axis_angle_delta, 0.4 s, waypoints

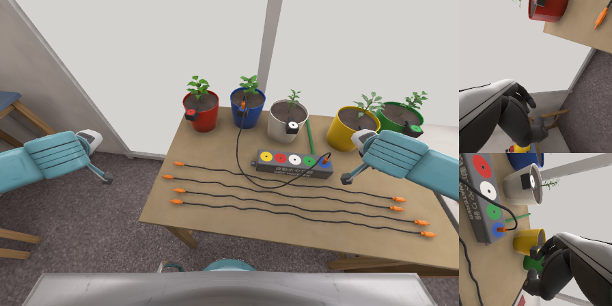R 421 -400 183, 1 -64 -76, 100 2 -1, 10, tips 18 29 106, 18 65 108, 6 43 74. L 420 416 182, 0 64 -77, -100 0 0, 10, tips 18 -29 106, 18 -65 107, 6 -44 74. Base. Head 0 54. Camera 135 2 592, 59 0 -81, 0 -100 0

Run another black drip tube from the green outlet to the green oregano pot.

right position: 0.0 -0.1 0.0; rotation: 0.96 -0.27 -0.12 0.1; gripper: 1.0; thumb: 0.0 0.0 0.0; index: 0.0 -0.1 0.0; middle: 0.0 0.0 0.0
left position: 0.0 -0.1 0.1; rotation: 0.90 -0.44 -0.02 0.1; gripper: 1.0; thumb: 0.0 0.0 0.0; index: 0.0 0.0 0.0; middle: -0.1 0.0 0.0
base: -1.6 -6.6 -2.9
